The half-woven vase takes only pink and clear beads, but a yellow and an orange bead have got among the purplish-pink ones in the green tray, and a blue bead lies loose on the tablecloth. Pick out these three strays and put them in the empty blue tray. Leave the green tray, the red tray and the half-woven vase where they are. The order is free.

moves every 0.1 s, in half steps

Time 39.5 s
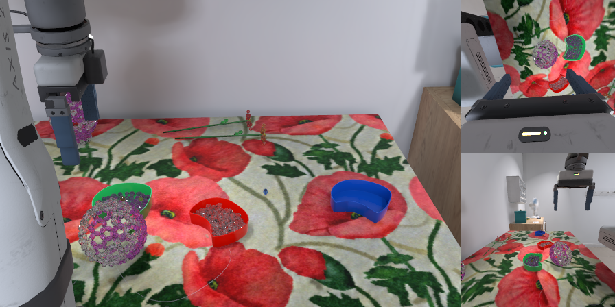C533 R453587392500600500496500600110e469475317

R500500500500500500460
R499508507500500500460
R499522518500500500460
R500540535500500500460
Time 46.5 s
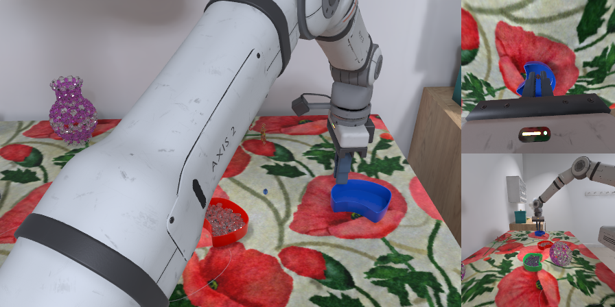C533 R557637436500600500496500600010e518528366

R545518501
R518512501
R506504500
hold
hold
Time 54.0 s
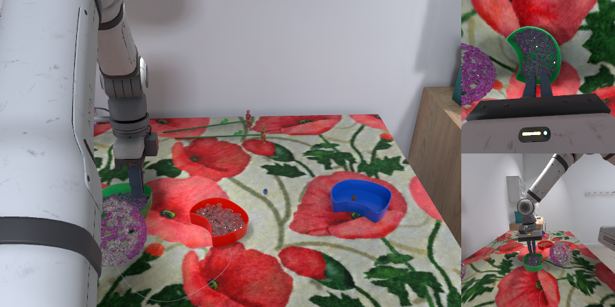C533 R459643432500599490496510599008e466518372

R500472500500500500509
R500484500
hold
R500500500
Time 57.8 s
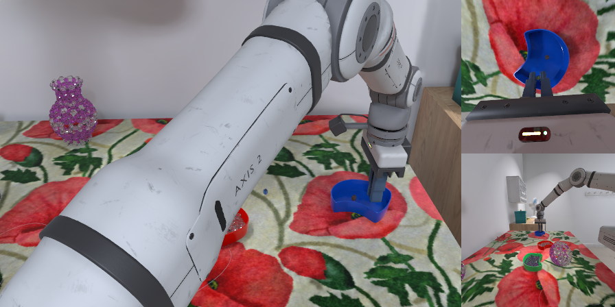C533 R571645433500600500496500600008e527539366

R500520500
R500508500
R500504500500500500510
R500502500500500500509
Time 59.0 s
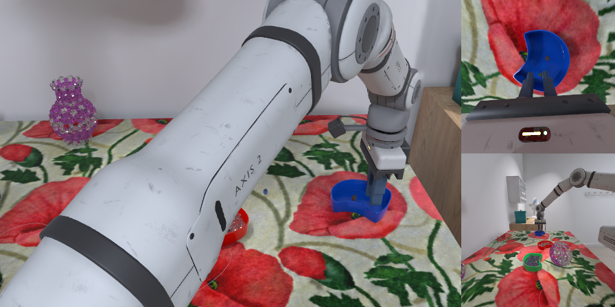C533 R570644433500600500496500600017e527538366

R448448512
R423460518
R406478522
R399492524
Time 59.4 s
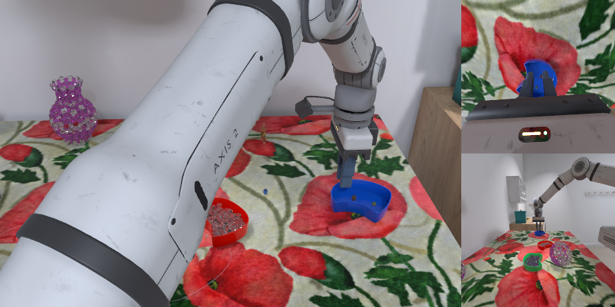C533 R554637436500600500496500600017e519529366

R399496524
R399500524501500501500
R399504524
R405508523
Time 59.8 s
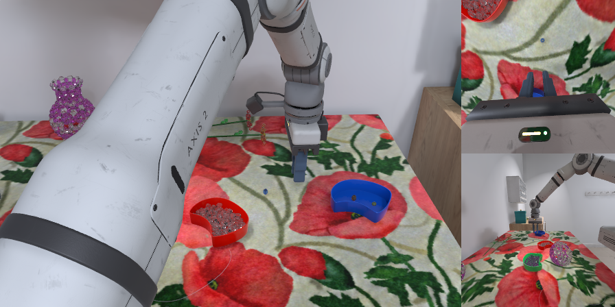C533 R533637441500600500496500600017e508524369

R414514522
R438520514500500500500
R465522508
R486514503
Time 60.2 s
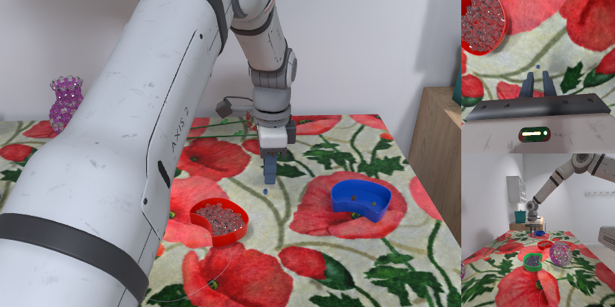C533 R521641443500600500496500600017e501525372

hold
hold
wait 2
R497512500
R493526502
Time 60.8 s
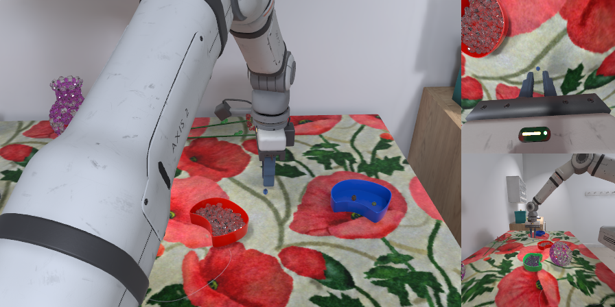C533 R521643443500600500496500600017e501526372

R493534502
R496530502
R499524499
R499518499
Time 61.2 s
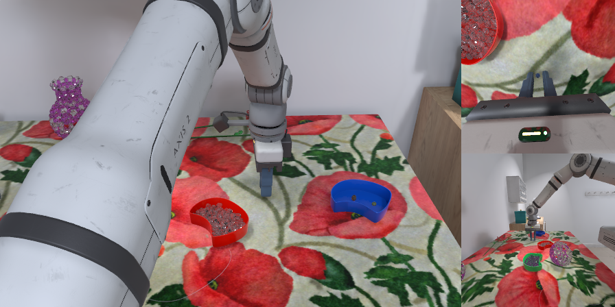C533 R520649443500600500496500600017e501529374

R500510500
hold
hold
R500498500500500500497
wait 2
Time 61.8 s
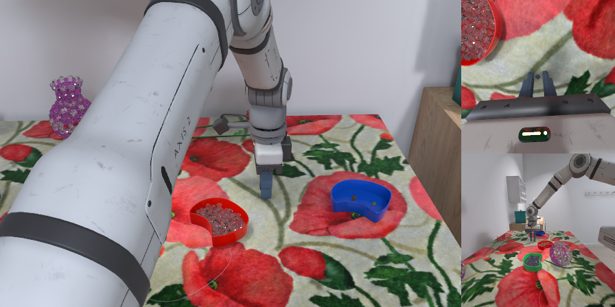C533 R520650443500600500496500600017e501530375

R500500500500500500496
hold
R500500500500500500497
hold
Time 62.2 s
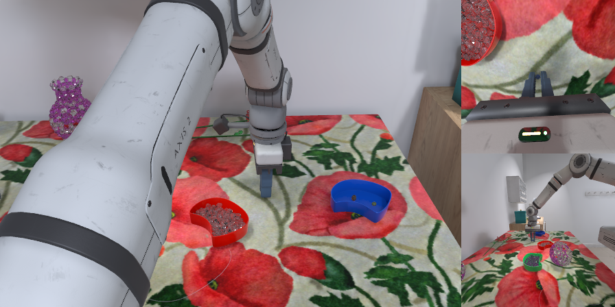C533 R520650443500600500496500600010e501530375

R500500500500500500497
hold
hold
R500498500
R500490500
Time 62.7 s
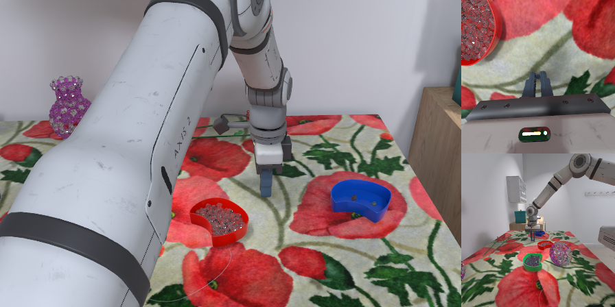C533 R520649443500600500496500600009e501530375

R499478499
R499464499
R500458500
R500462500
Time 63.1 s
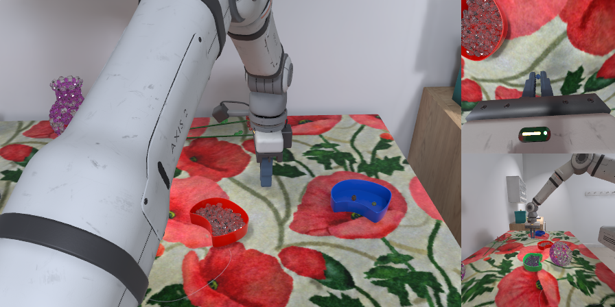C533 R520643443500600500496500600009e500526373

R501474499
hold
R500496500
hold
hold
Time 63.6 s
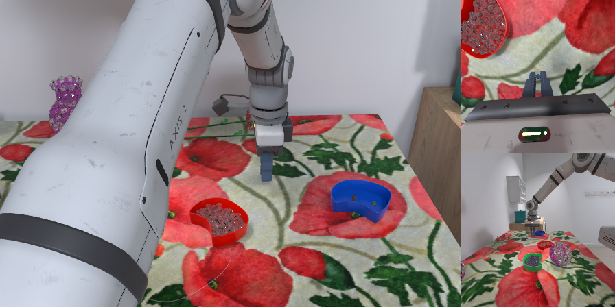C533 R520640443500600500496500600009e500524372

R513490495
R532482492
R560480485
R584488480499500501500
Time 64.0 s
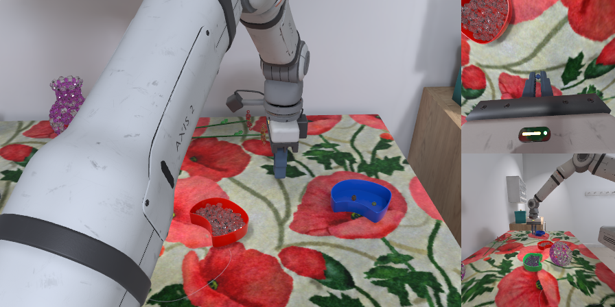C533 R526637442500600500496500600009e503523370

R600494478
R604498476
R601504476
R591508478
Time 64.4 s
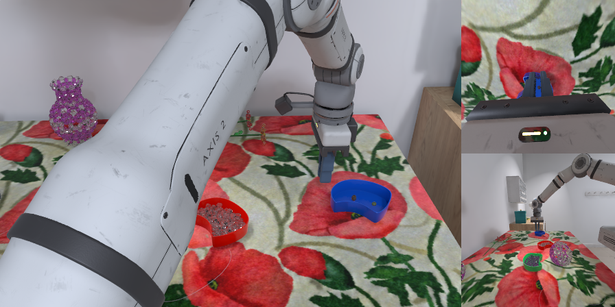C533 R550637437499600500496500600009e514526367

R567514483
R542514490
R520510496
R506504500
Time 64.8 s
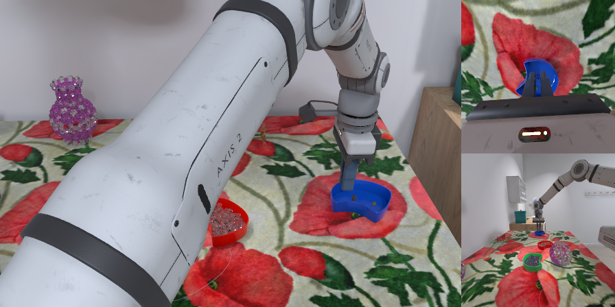C533 R558639436499600500496500600009e520531366

hold
hold
hold
R503510503
R504522504
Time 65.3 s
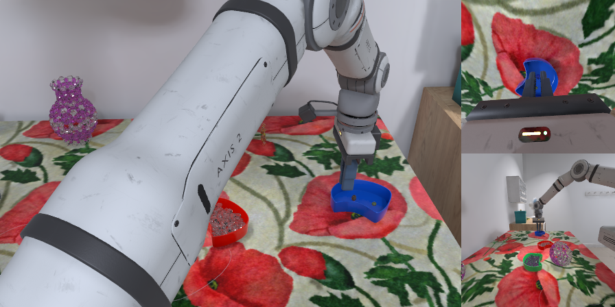C533 R558640436499600500496500600009e520531367

R504536504
R503540503
R503532500
R501520499
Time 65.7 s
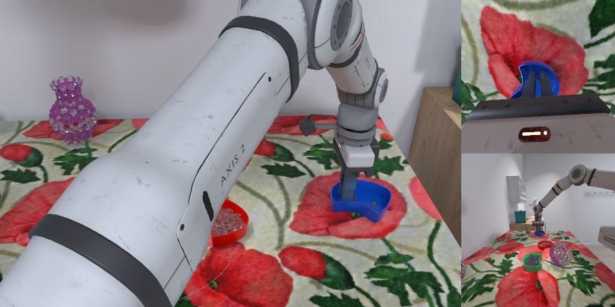C533 R558647436499600500496500600009e521537369

R500508500
R499504501500500500508
hold
hold
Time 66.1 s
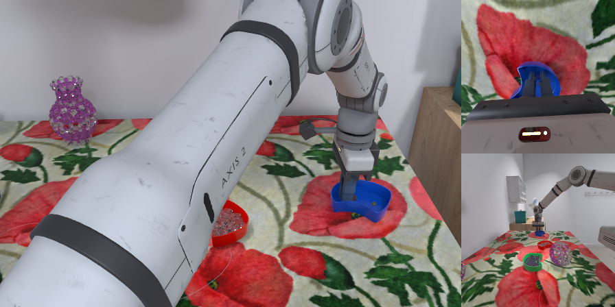C533 R559649437499600500496500600009e522538369

hold
hold
hold
hold
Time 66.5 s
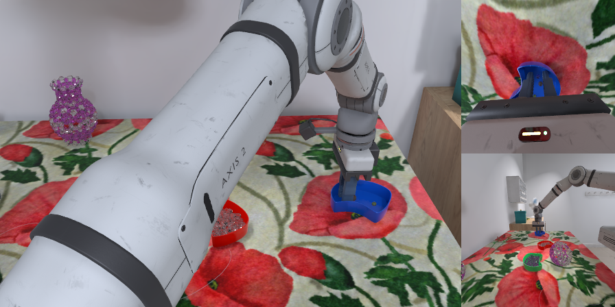C533 R559649437499600500496500600017e522538369

hold
R501482499
R500460497500500500533
R498430496
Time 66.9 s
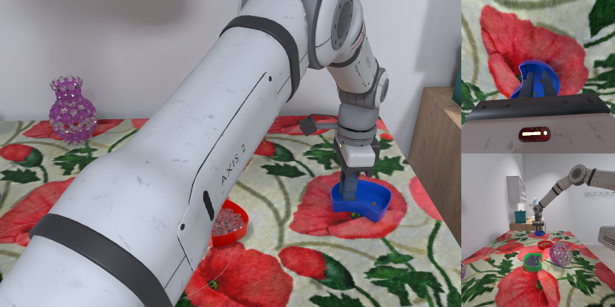C533 R559645436499600500496500600017e521535368

R495410493
R490400485
R484406477
R484430477
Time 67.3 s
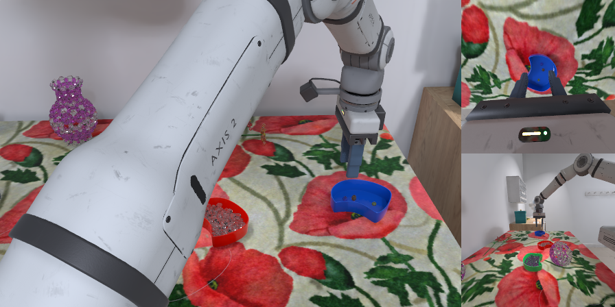C533 R557626433500600500496500600045e518521362

R487454482
R493480490
R497492497
R500500500
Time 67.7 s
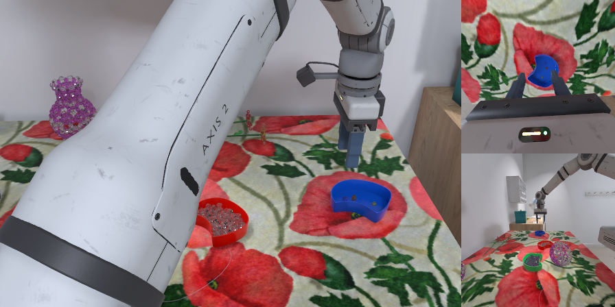C533 R555620431499600500496500600050e516516360

hold
hold
hold
hold
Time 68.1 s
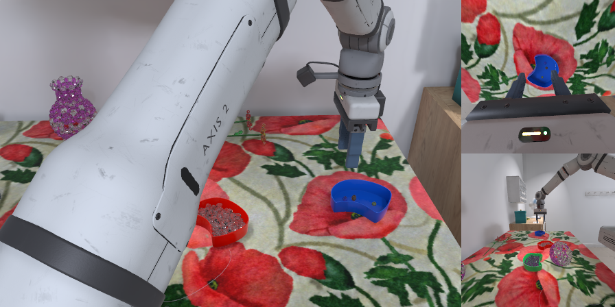C533 R555620431499600500496500600050e516516360

hold
hold
hold
hold
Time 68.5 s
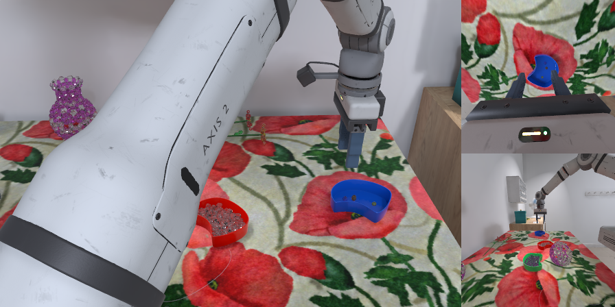C533 R555620431499600500496500600050e516516360

done
